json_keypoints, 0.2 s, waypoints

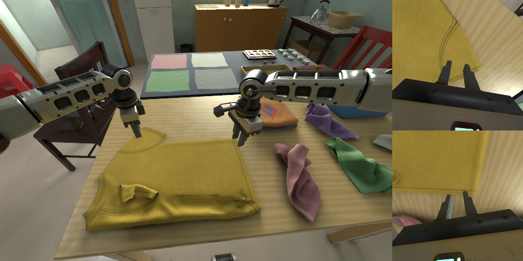R 462 -190 822, 0 0 -100, 97 25 0, 26. L 540 165 821, -1 0 -100, 97 26 -1, 29. Base. Head -6 46. Camera 120 -8 1234, 69 -7 -72, -10 -99 0
{"right": {"points": [462.6, -190.0, 941.8, 440.0, -195.8, 821.9, 484.8, -184.3, 821.8]}, "left": {"points": [541.3, 165.1, 941.1, 564.0, 171.5, 820.9, 516.8, 158.9, 821.2]}, "base": [0.0, 0.0, 0.000], "head": [-0.101, 0.798]}

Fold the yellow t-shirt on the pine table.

{"right": {"points": [476.6, -191.5, 940.8, 453.5, -195.1, 820.9, 499.2, -187.9, 820.8]}, "left": {"points": [559.2, 165.2, 941.1, 583.6, 169.1, 821.1, 535.2, 161.5, 821.0]}, "base": [0.1, 0.0, 0.000]}
